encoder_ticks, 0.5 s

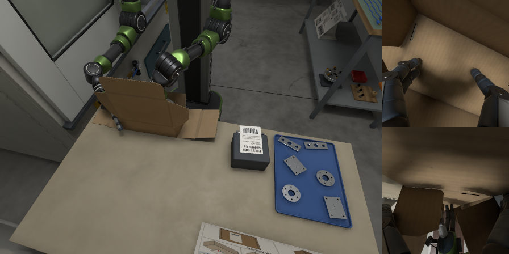R joints 9 4 82 65 -55 154, 559 -110 815, 5 75 -65, -98 -10 -19, 126, tips 0 -105 125, 12 100 130, -12 103 128. L joints -21 8 93 23 -67 125, 553 24 820, 19 10 -98, 36 -93 -2, 100, tips 0 59 146, 12 -58 147, -12 -58 147. Torso joints 637. Base. Camera 1015 299 1472, -55 -17 -82, -24 97 -4
2152,2095,2983,2791,1427,3799,126,0,-105,125,12,100,130,-12,103,128,1813,2138,3106,2306,1285,3468,100,0,59,146,12,-58,147,-12,-58,147,637,0,0,2048

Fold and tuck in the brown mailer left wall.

2189,2137,2931,2842,1341,3941,126,0,-99,130,12,97,132,-12,96,133,1813,2136,3091,2305,1297,3462,82,0,49,147,12,-49,148,-12,-49,147,636,0,0,2048
